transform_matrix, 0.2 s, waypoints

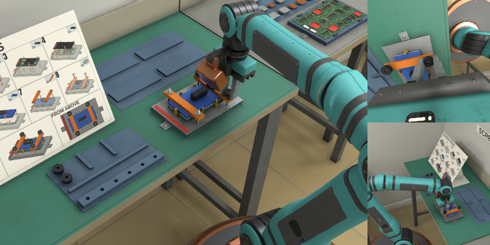R 356 -52 61, 0 0 -100, -99 -13 0, 23. Camera -451 742 984, 57 -46 -68, -58 -81 6
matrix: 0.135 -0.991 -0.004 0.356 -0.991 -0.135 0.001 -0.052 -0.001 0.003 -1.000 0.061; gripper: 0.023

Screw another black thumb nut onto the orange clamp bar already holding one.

matrix: -0.449 -0.893 0.001 0.356 -0.893 0.449 0.002 -0.053 -0.002 0.000 -1.000 0.061; gripper: 0.015
